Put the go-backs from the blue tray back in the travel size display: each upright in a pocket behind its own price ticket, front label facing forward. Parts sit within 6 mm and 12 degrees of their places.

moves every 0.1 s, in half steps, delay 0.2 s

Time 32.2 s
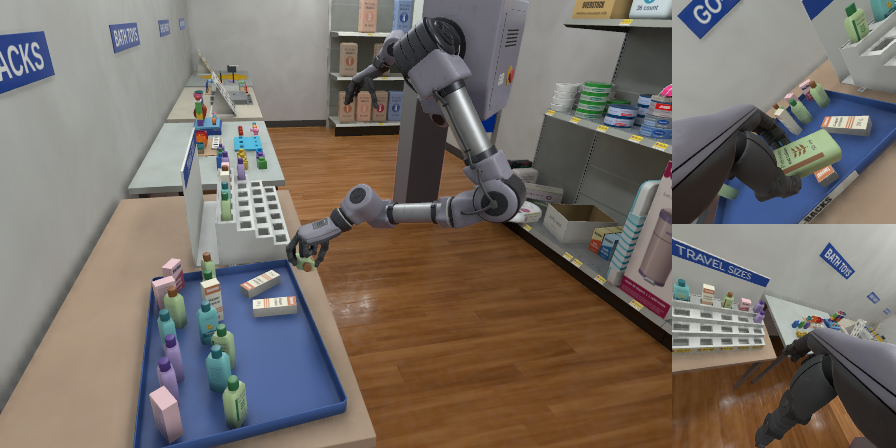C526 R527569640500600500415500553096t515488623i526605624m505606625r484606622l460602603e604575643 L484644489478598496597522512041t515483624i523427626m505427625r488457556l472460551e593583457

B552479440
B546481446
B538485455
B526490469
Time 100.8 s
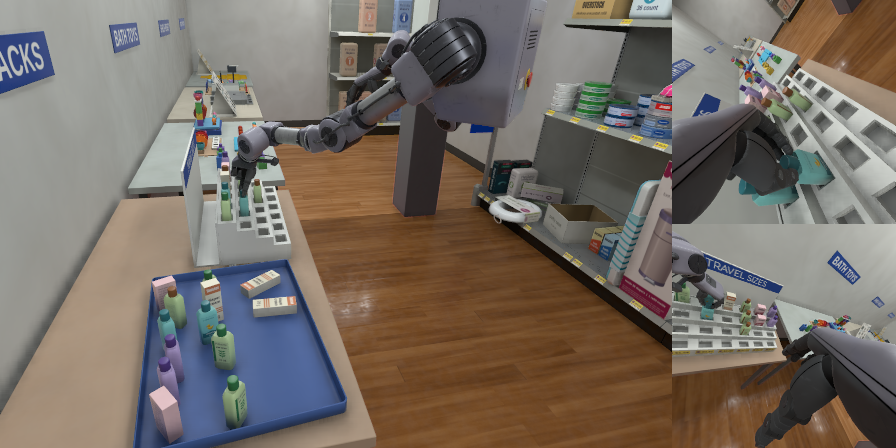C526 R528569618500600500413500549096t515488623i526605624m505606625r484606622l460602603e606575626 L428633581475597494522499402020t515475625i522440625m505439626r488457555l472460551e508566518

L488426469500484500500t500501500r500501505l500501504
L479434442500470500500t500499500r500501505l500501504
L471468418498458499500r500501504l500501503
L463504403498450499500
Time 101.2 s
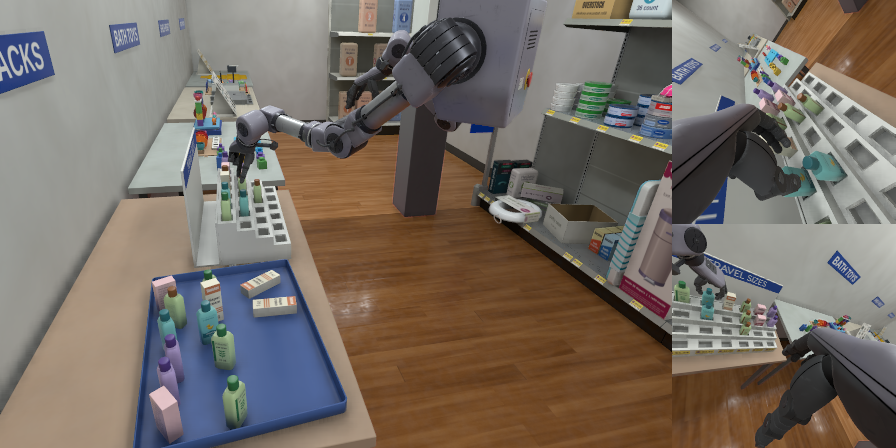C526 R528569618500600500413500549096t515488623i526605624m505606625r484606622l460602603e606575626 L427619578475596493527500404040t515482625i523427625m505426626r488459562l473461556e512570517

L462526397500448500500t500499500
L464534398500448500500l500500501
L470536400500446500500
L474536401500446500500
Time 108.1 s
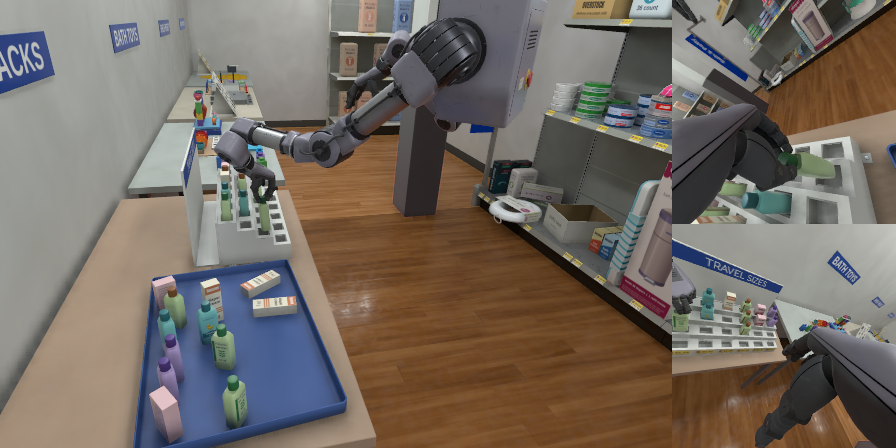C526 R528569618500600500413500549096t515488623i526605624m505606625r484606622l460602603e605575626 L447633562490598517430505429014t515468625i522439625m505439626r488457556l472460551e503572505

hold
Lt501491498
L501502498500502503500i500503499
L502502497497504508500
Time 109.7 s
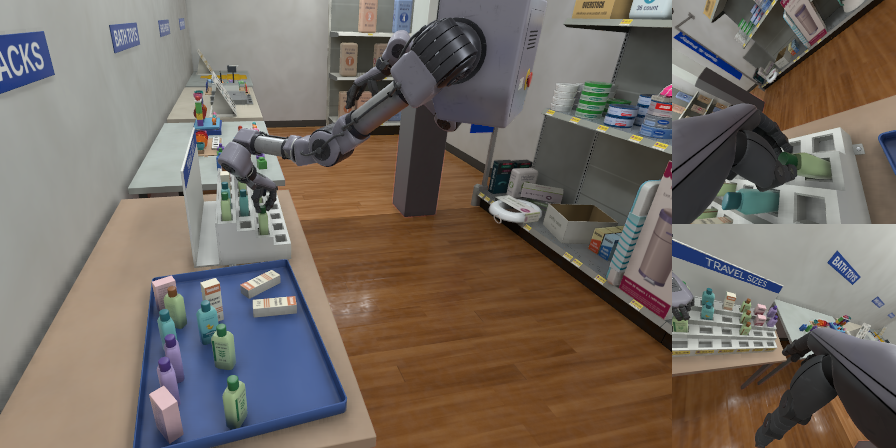C526 R528569618500600500413500549096t515488623i526605624m505606625r484606622l460602603e606575626 L447641561486598516428501430014t515469624i522439625m505439625r488457556l472460551e503571505

L499506502t500501500
Li500499500m500499500
L500500500t500501500i500499500m500499500
L500492500t500505500i500495500m500494500
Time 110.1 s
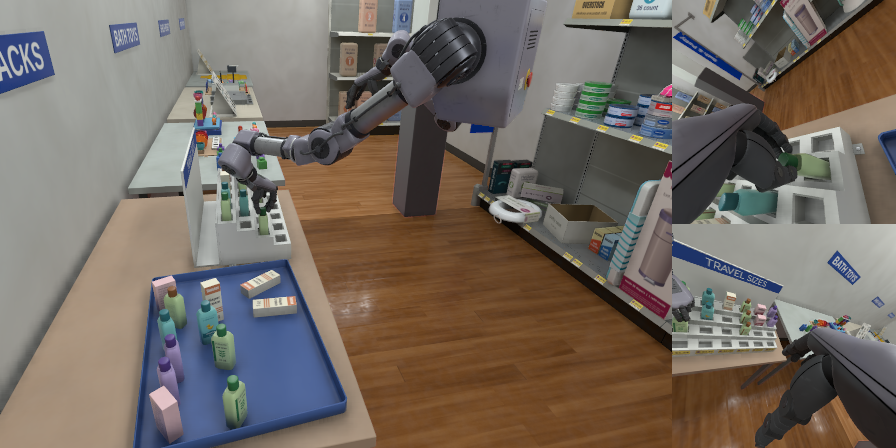C526 R528569618500600500413500549096t515488623i526605624m505606625r484606622l460602603e606575626 L447642561486598516428501430018t514471625i522438625m505438626r488457556l472460551e502570506

L501478498t500508500i501492500m500492500r500502505l500501504
L499466492500498500500t500509500i501490500m500490500r500503506
L497458478500492500500t500505500i501494500r500503507l500501505
L490468450500482500500r500501505l500501504
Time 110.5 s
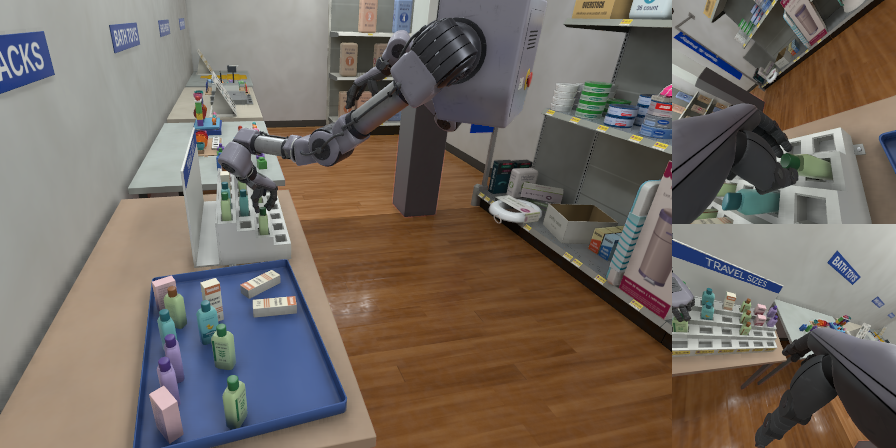C526 R528569618500600500413500549096t515488623i526605624m505606625r484606622l460602603e606575626 L447639561486598516428501430030t514476625i522431625m505431626r488459558l472461553e504573505

L485490416500472500500i500499500r500500504l500501504
L480506390500464500500
L478514382500462500500
L476516378499458502500
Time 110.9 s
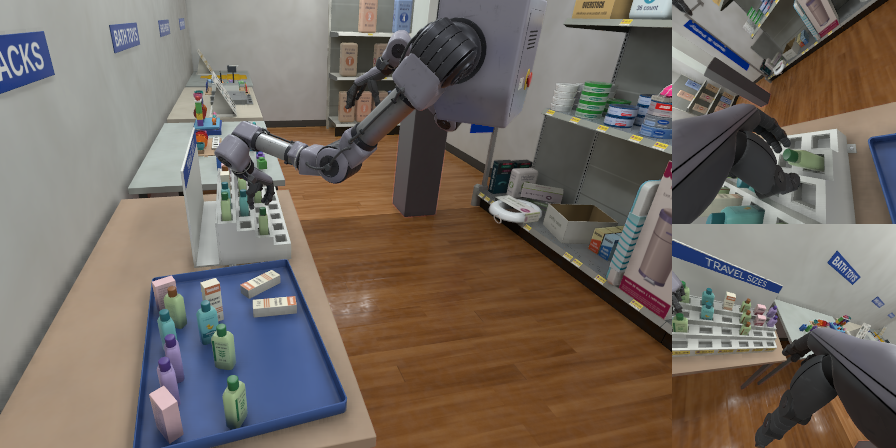C526 R528569618500600500413500549096t515488623i526605624m505606625r484606622l460602603e606574626 L445634550483598514438501421038t514480625i523427625m505426626r489460565l473462558e508581496

L478516379499458502500
L478514382502460501500
L477514380502460501500
L477514380500460500500
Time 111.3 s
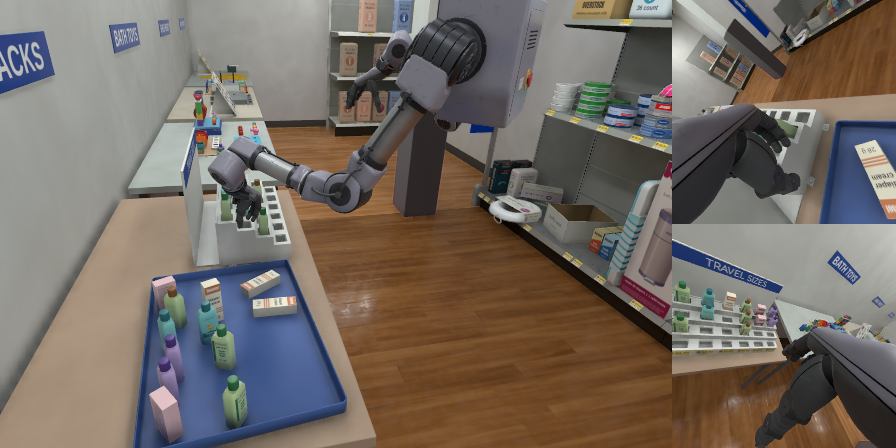C526 R528569618500600500413500549096t515488623i526605624m505606625r484606622l460602603e606574626 L440637524479598508465500406039t514480625i523426625m505426626r489460566l473462559e514590472

L477514380500460500500
L477514380499458502500
L477514383499460502500
L477516380499460502500
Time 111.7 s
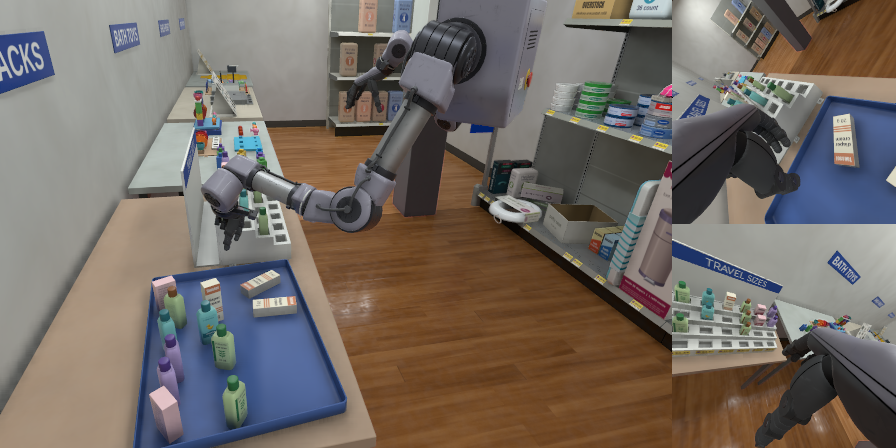C526 R528569618500600500413500549096t515488623i526605624m505606625r484606622l460602603e606574626 L434640494478597501499500400039t514480625i523426625m505426626r489460566l473462559e518589442

L475514379499458502500
L477514383499460502500
L478514382499460502500
L477514380499458502500
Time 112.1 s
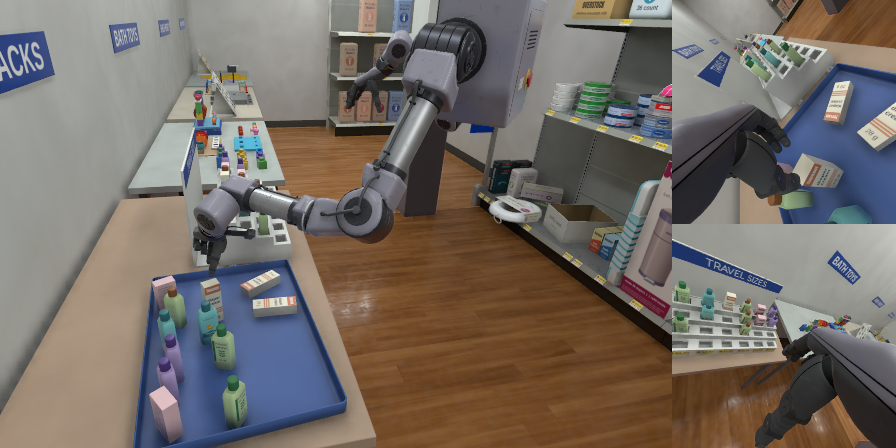C526 R528569618500600500413500549096t515488623i526605624m505606625r484606622l460602603e606574626 L429643471478597494526500404039t514480625i523426625m505426626r489460566l473462559e521584428

L477514383499460502500
L478514389499462502500
L481514398499466502500
L484516418499472502500
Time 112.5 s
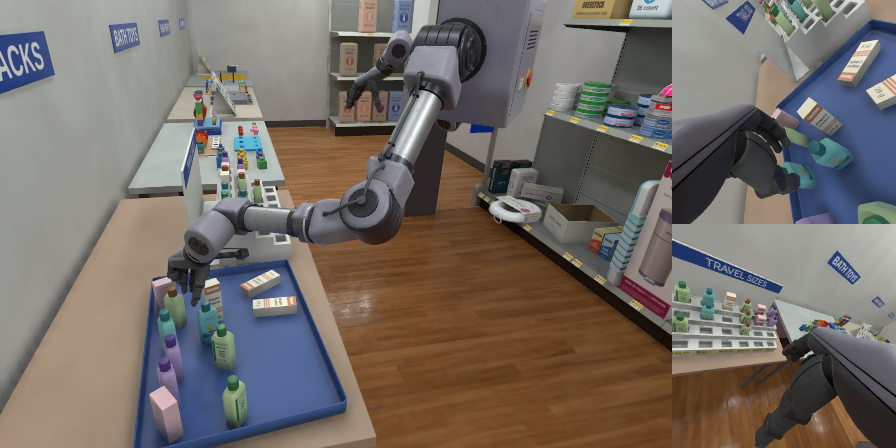C526 R528569618500600500413500549096t515488623i526605624m505606625r484606622l460602603e606574626 L424646444480597487555500416039t514480625i523426625m505426626r489460566l473462559e522576416

L489522442498480499500
L492520467498488499500
L497510488
hold
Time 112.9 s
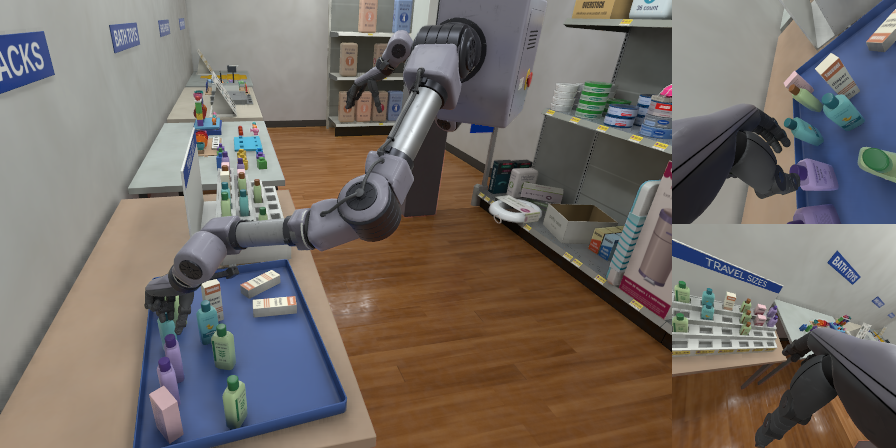C526 R528569618500600500413500549096t515488623i526605624m505606625r484606622l460602603e606575626 L421649426484597483571500430039t514480625i523426625m505426626r489460566l473462559e520573414

hold
hold
L499514502500500503500t501495500i500503500m500504500
L497528500t501493500i500505500m500506500
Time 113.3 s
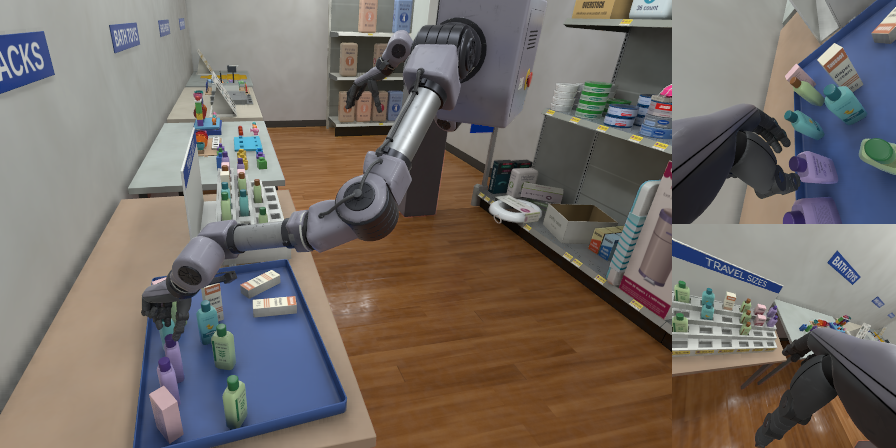C526 R528569618500600500413500549096t515488623i526605624m505606625r484606622l460602603e606575626 L420651424484597482573499431039t514480625i523426625m505426626r489460566l473462559e520573414

L499528502m500506500
L498522499t500494500i500505500m500506500
L501514498t500495500i500505500m500506500
L500504500t500495500i500505500m500506500
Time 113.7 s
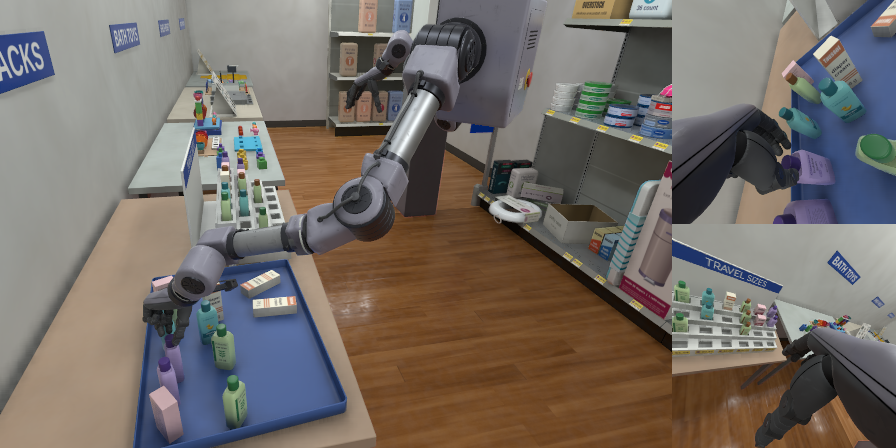C526 R528569618500600500413500549096t515488623i526605624m505606625r484606622l460602603e605575626 L420656424483597482573500431025t515473625i522432625m505433626r489460566l473462559e518576419

Lt500495500i500505500m500506500
Lt500499499i500505500m500506499
Li500505500m500501499
Li500505500
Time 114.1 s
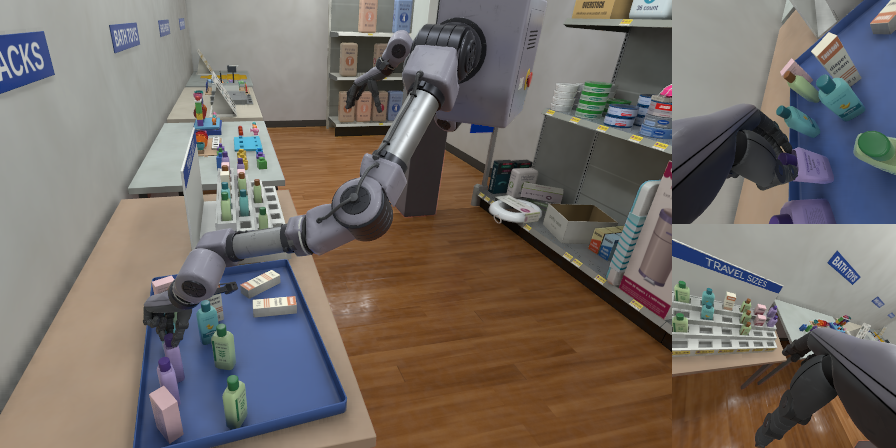C526 R528569618500600500413500549096t515488623i526605624m505606625r484606622l460602603e605575626 L420657424483597482573500431017t515469625i522437625m505438626r489460566l473462559e518576419

hold
Lt500494499i500501499m500504499
Lt501489497i500503498m500506498r500500498l500500498
L500496500t501491498i500502499m500505499r500500497
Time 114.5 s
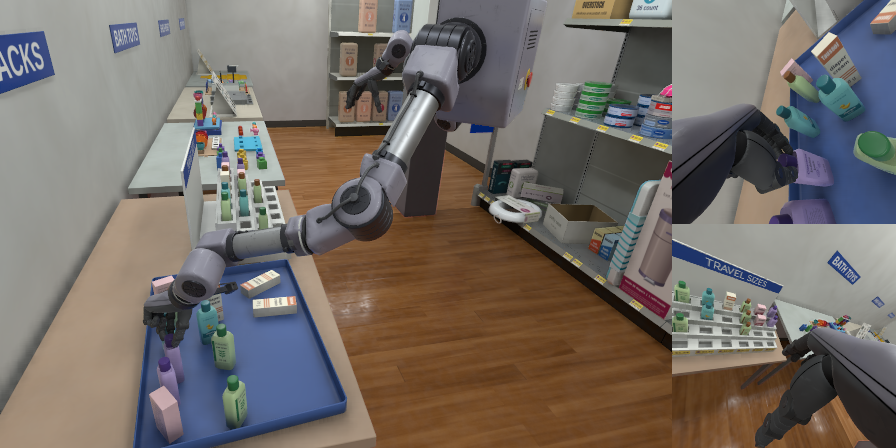C526 R528569618500600500413500549096t515488623i526605624m505606625r484606622l460602603e606575626 L420657424483597482573500431016t515471624i522441626m505438625r489460566l473462559e518576419

L500478503t501491498i500504499m500505498l500500497
L501458508r500500497
L503446520500496500500r500500497l500500498
L505438536500492500500t500491498l500500498
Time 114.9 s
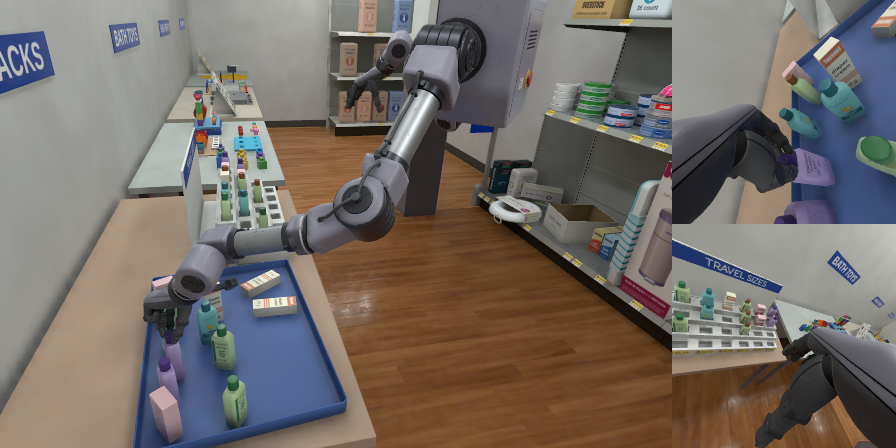C526 R528569618500600500413500549096t515488623i526605624m505606625r484606622l460602603e606575626 L420652425483597482573500431014t515469624i522440625m505439626r489460562l473462556e520575416

L506428552500490500500t501489497i500505498m500506498r500499497l500500498
L506418559500488500500l500499498
L507412565502486501500t501488496r500499497l500499498
L507410568502486501500m500507497r500499498l500499498
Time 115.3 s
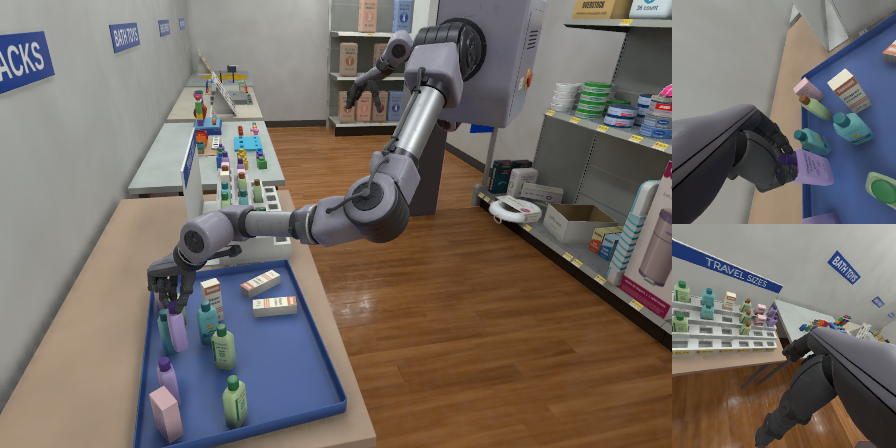C526 R528569618500600500413500549096t515488623i526605624m505606625r484606622l460602603e606575626 L421638434484597481577500436014t515469624i522441625m505439626r489460559l473462554e523572411

L506406569500486500500t501489497l500499498
L507404570500486500500
L507406570502486501500r500499499l500499499
L507406570500486500500
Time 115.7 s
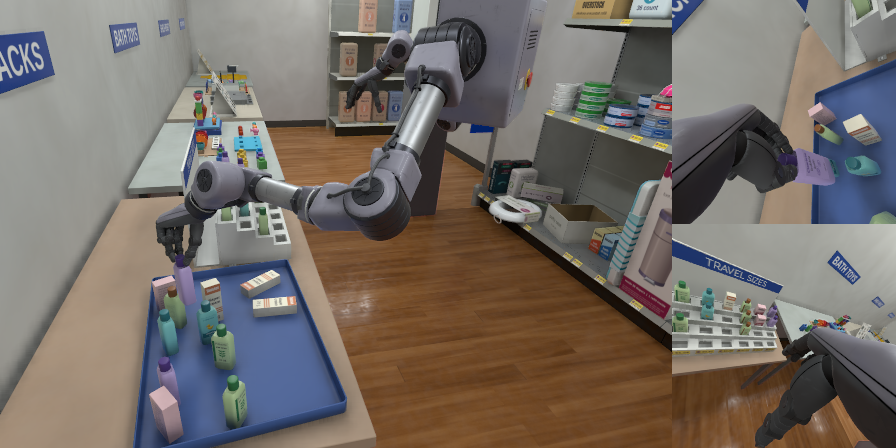C526 R528569618500600500413500549096t515488623i526605624m505606625r484606622l460602603e606575626 L423618449485597479583501445014t515469624i522440625m505440626r488458557l472461551e523569408

L505410566500486500500
L506420559500488500500
L506434549500490500500
L504448538500492500500
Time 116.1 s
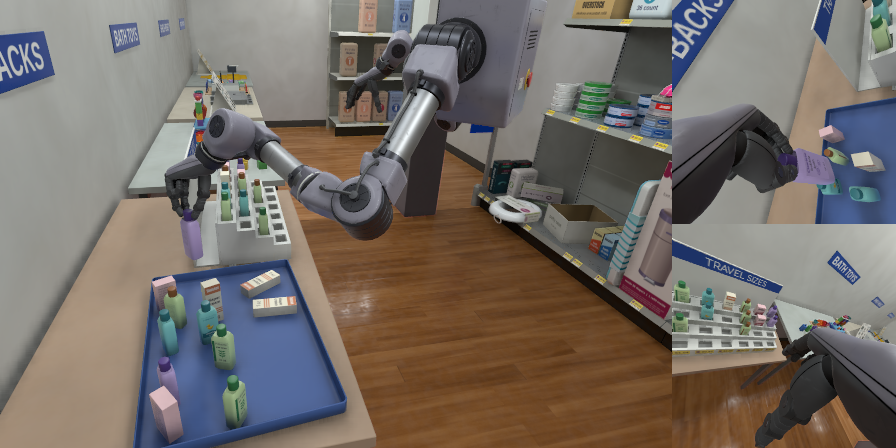C526 R528569618500600500413500549096t515488623i526605624m505606625r484606622l460602603e605575626 L425597463486597478589502454014t515469624i522441625m505440625r488458556l472460551e518575417

L502472521
L501492506
hold
hold
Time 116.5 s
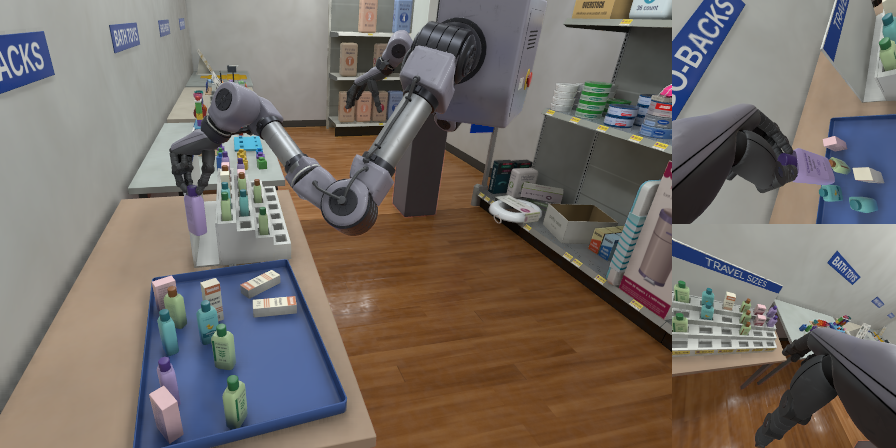C526 R528569618500600500413500549096t515488623i526605624m505606625r484606622l460602603e605575626 L425588470487597478591502458014t515469624i522441625m505440625r488458556l472460551e513581431

B501499499
B505497493
L499500502 B513492483
B522485471
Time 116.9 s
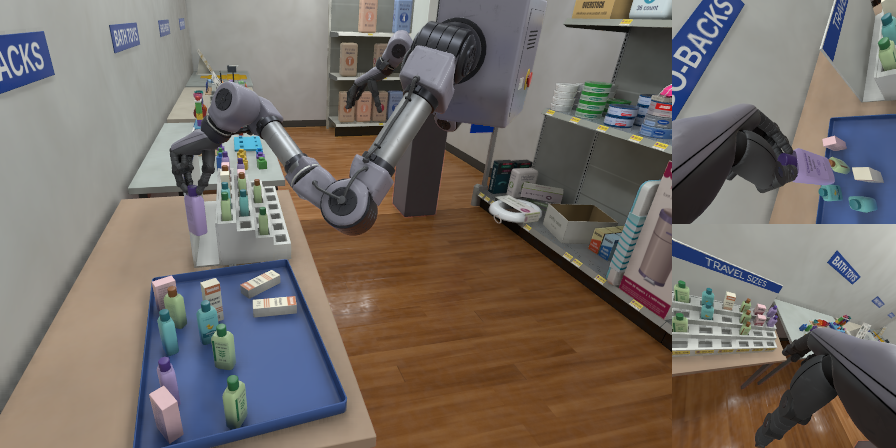C526 R528569618500600500413500550096t515488623i526605624m505606625r484606622l460602603e606575626 L425588471487597477591502458014t515469624i522441625m505440625r488458556l472460551e513581431

B530479460
B537474449
B543469440
B547465434
